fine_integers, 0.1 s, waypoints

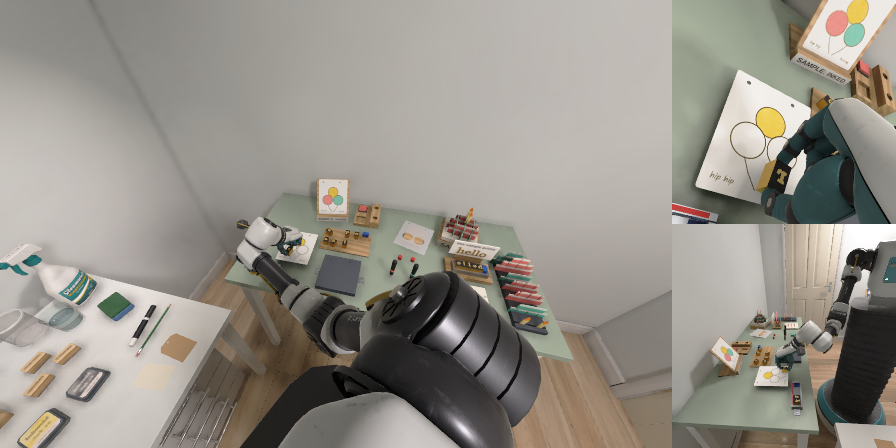R 516 -372 882, 0 0 -100, 26 -97 0, 13, tips 16 27 124, 16 65 125, 6 45 62, -10 42 56, -22 42 51. Base. Head -51 44. Camera 44 -66 1531, 45 -56 -70, -78 -63 0
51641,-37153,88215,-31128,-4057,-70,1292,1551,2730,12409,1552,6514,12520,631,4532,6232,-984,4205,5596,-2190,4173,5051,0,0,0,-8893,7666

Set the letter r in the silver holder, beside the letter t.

51743,-37232,88138,-31129,-4182,9,0,1667,4021,12067,1718,5293,12154,633,4495,6254,-997,4188,5623,-2137,4134,5072,375,-698,1651,-8741,7665
